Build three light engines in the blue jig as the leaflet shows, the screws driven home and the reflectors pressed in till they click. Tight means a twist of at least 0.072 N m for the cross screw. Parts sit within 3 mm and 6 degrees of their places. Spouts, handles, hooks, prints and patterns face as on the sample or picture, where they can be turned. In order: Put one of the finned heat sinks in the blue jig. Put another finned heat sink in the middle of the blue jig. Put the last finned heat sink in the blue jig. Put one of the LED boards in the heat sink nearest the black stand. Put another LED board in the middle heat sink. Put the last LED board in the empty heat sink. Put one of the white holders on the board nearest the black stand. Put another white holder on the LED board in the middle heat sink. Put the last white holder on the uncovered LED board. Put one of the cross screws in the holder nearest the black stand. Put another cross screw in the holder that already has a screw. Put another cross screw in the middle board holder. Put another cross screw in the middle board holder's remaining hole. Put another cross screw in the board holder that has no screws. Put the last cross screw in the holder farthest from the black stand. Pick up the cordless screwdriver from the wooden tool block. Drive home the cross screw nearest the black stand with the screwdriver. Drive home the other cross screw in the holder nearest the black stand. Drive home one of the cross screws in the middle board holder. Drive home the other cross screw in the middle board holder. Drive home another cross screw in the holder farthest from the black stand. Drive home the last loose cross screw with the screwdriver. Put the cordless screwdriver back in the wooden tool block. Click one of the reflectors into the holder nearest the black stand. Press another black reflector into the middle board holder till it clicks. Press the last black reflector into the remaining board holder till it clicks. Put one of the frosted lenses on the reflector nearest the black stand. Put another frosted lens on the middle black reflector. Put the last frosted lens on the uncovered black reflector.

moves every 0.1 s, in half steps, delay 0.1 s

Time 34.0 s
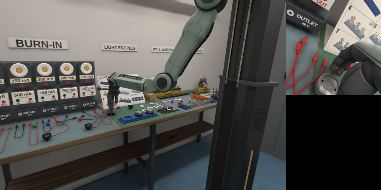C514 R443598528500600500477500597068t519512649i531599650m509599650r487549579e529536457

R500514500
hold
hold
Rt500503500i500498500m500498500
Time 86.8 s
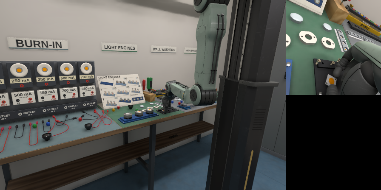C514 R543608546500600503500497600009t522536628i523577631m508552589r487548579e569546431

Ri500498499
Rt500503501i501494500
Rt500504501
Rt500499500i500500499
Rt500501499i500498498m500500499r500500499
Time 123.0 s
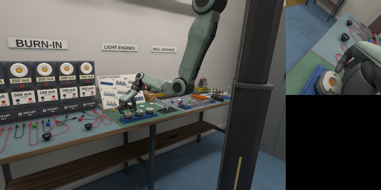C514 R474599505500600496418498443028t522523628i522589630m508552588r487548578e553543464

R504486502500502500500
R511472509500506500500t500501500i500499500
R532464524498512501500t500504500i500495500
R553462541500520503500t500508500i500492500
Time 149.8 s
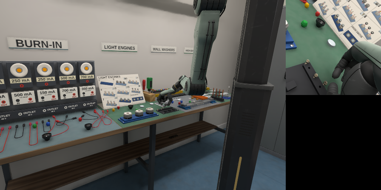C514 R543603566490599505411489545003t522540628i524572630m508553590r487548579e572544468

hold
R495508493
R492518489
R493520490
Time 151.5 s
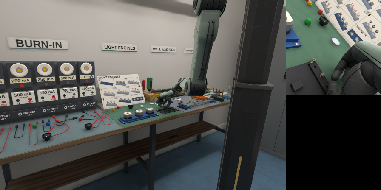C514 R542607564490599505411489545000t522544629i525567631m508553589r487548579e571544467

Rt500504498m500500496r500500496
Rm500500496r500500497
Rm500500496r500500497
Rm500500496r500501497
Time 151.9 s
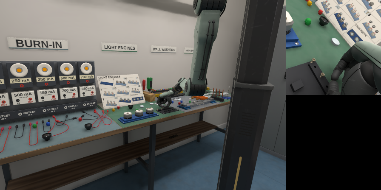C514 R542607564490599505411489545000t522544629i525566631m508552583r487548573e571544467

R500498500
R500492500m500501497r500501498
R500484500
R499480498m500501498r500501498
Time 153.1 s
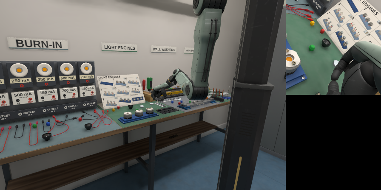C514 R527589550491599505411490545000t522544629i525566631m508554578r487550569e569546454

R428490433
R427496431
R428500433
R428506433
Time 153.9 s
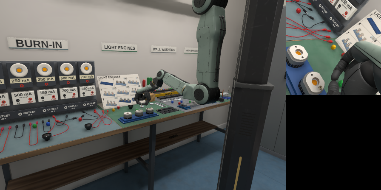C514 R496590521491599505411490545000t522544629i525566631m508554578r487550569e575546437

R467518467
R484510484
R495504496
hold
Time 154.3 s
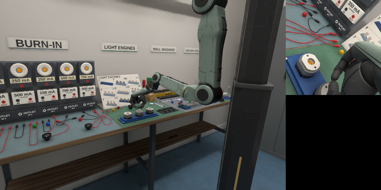C514 R489593515491599505411489545000t522544629i525566631m508554578r487550569e577546435

hold
R502508499
R504516495
R505516497
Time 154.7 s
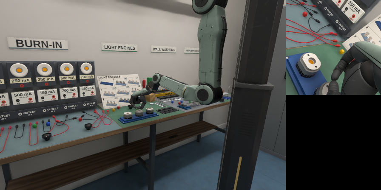C514 R490594515491599505411489545000t522544629i525566631m508554578r487550569e577546435

R502512499t501503499i500497499
Rt500501500i500499500
Rt500499500i500501500
R500500500
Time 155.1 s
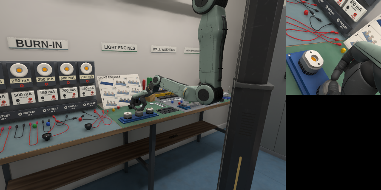C514 R490596514491599505411489545000t522544629i525566631m508554578r487550569e578546435

Rt500498500i500502500
Rt500496500i499505500m500499505r500499505
Rt500497500m500500507r500499506
Rm500500507r500498507
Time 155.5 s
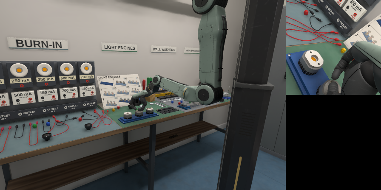C514 R490596514490599505411489545001t522541629i524570631m508553581r487550572e578546435

Rm500500506r500499506
Rm500499504
Rm500500502
Rm500500502r500500501
hold
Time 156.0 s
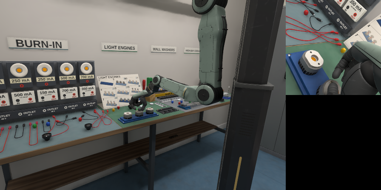C514 R490596514490599505411489545003t522540629i524572631m508552589r487548579e578546435

R500498500
R502486503
R511474509
R531468527
R549468546
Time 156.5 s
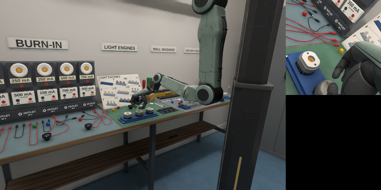C514 R492592516490599505411489545003t522540629i524572631m508552589r487548579e577546435

R564476560
R572486567
R574498570
R574504570
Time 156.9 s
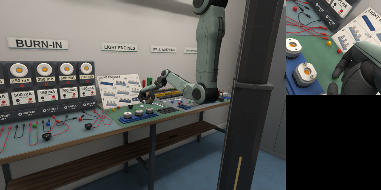C514 R506588529490599505411489545003t522540629i524572631m508552589r487548579e573546437

R576510569
R574516567
R574526567
R570532565
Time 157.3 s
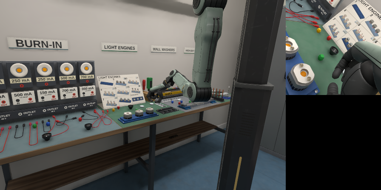C514 R523591544490599505411488544003t522540629i524572631m508552589r487548579e570546446

R565538562
R559542556
R546538541
R530530525
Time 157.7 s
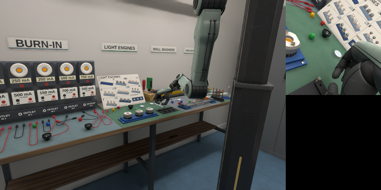C514 R537599557490599505411489545003t522540629i524572631m508552589r487548579e570545458

R514516512
hold
R500500500
hold
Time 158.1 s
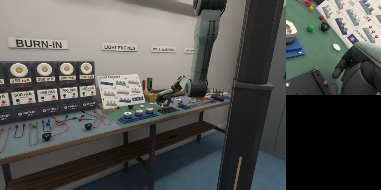C514 R539602560490599505411489545003t522540629i524572631m508552589r487548579e571545462

R499502498
R494510495
R490518490
R491520491
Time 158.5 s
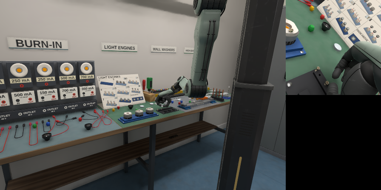C514 R539604559490599505411489545003t522540629i524572631m508552589r487548579e571545461

R497516495
R500510500
hold
hold
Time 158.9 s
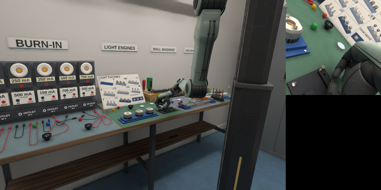C514 R538607558490599505411489545003t522540629i524572631m508552589r487548579e571545461

Rt500502500i500498500
Rt500505500i501495500
Ri501495500
Rt500504500i501495500
Rt500503500i500495500
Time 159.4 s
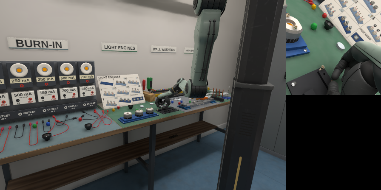C514 R538607558490599505411489545000t522544629i525568631m508552590r487548579e571545461

Rt500500499i500499499
Rt501502497i501497497m500500497r500500498
Rt501503497m500499496r500500496
Rm500500496
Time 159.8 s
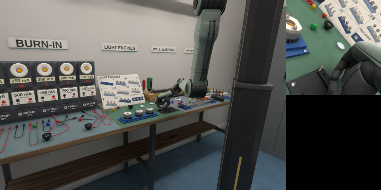C514 R538607558490599505411489545000t522544628i525566630m508553589r487548579e571545461

Rt500504499i500497499m500500496r500500496
Rm500500496r500500497
Rm500500496r500500497
Rm500500496r500501497
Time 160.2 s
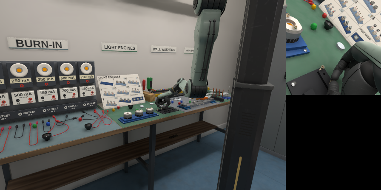C514 R538607558490599505411489545000t522545628i525566630m508552583r487548574e571545461

R500500500
R500492500m500501498r500501498
R500484500
R498478497m500501499r500501498
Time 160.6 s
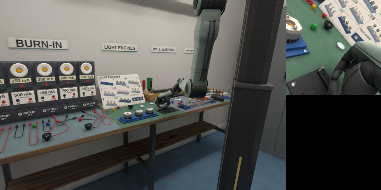C514 R538606558490599505411489545000t522545629i525566631m508553579r487549571e571545461

R494472495
R481458484
R465446471
R446448455
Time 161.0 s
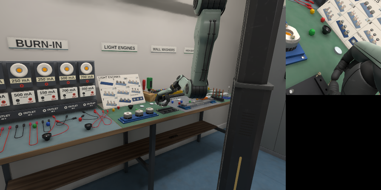C514 R536599557490599505411489545000t522545629i525566631m508554578r487550569e570545458

R431456444
R425466438498500501500
R423476437
R422484435
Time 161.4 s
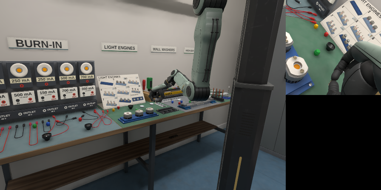C514 R522590545491599505411490545000t522545629i525566631m508554578r487550569e569546449

R421490433
R418496433
R420500434
R421506433
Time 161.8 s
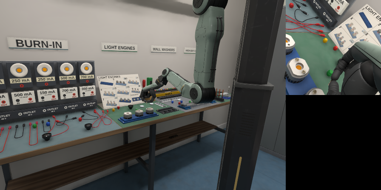C514 R505587530491599505411490545000t522545629i525566631m508554578r487550569e572546440

R420510434
R423518437
R430522442
R442520453
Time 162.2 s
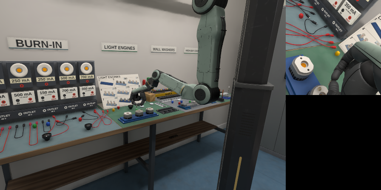C514 R487589516491599505411490545000t522545629i525566631m508554578r487550569e575546438

R460518467
R480512485
hold
hold
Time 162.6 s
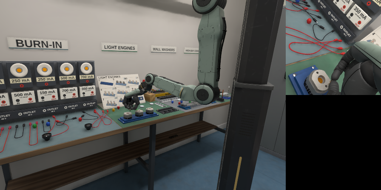C514 R478593508491599505411490545000t522545629i525566631m508554578r487550569e576546439

hold
R502508499
R503516498
R503518498498500501500
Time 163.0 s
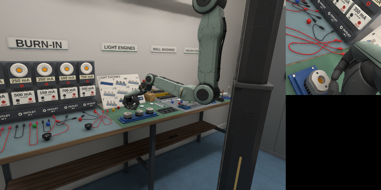C514 R478594508490599505411489545000t522545629i525566631m508554578r487550569e576546439

R502512499t501503499
R500506500t500501500i500499500
Rt500499500i500501500
hold
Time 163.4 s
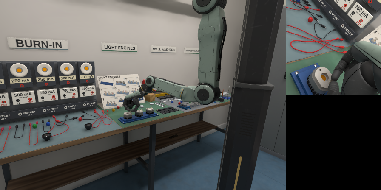C514 R479596508490599504411489545000t522545629i525566631m508554578r487550569e577546438

Rt500498500i500502500
Rt500496500i499505500m500499505r500499504
Rm500500507r500499506
Rm500500507r500499507
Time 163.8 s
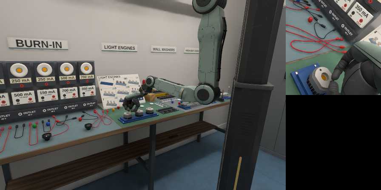C514 R479596508490599504411489545000t522542629i524569631m508553579r487550570e577546438

Ri500501500m500500503r500499506
Rm499500503r500499504
Rr500500503
Rm500500502
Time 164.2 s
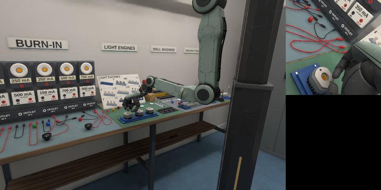C514 R479596508490599504411489545003t522540629i524572631m508553586r487548578e577546438

Rm500500502
R501498502
R505490507
R512480516m500500501
R528476539
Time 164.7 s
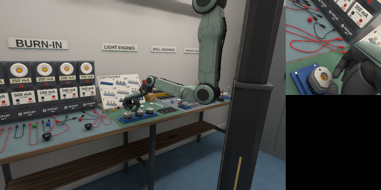C514 R479596509490599504411489545003t522540629i524572631m508553589r487549580e577546438

R543480560
R555486574
R563492578
R570496578500500497500
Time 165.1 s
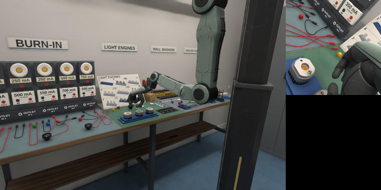C514 R488591520489599504411489545003t522540629i524572631m508553590r487549580e573546440

R573500576
R577506571502500499500
R579510567
R581516563
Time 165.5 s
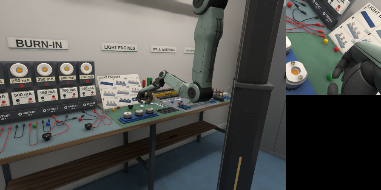C514 R504591537489599504411489544003t522540629i524572631m508553590r487549580e570546446

R582522557
R582530550
R578536541
R560534529
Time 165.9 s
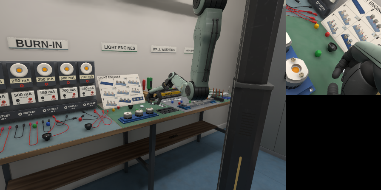C514 R522596550489599504411489544003t522540629i524572631m508553590r487549580e569546453

R539530517
R519518509
hold
hold
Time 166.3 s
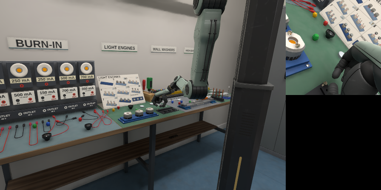C514 R531602554489599504411489544003t522540629i524572631m508553590r487549580e570546457

R499500498502500499500
hold
R499502498
R494510495
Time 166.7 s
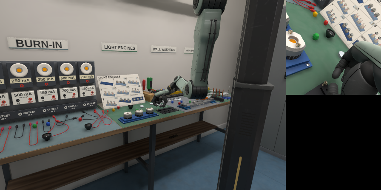C514 R531602554490599505411489544003t522540629i524572631m508553590r487549580e570546456

R490520490500502497500
R494520492
R498516497
hold
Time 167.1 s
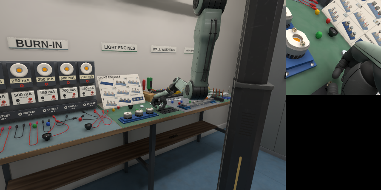C514 R530606553492600505411490545003t522540629i524572631m508553590r487549580e569546455

hold
R500500500
Rt500504500i500496500
Rt500505500i500495500
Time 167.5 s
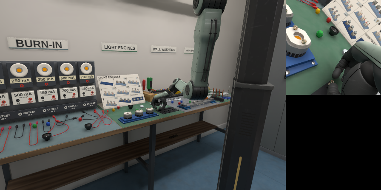C514 R530607553491599505411490545003t522540629i524572631m508553590r487549580e570546455

Ri501495500
Rt501504500i501495500
Ri501495500
Rt500499499i500499499
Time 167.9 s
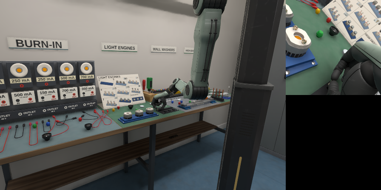C514 R530607553491599505411490545000t522545629i525566631m508553590r487549580e570546455

Rt500502498i500497498m500500498r500500498
Rt500503497i500497497m500500496r500500496
Rt501504498
Ri501497498m500500496r500500497
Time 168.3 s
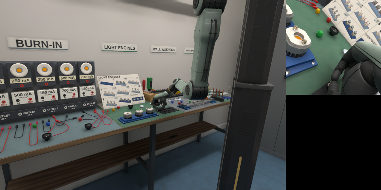C514 R530607553491599505411490545000t522544628i525566631m508553587r487549577e570546455

Rm500500496r500500497
Rm500500496r500500497
Rt500503499i500498499m500500496r500501497
R498496501m500500498
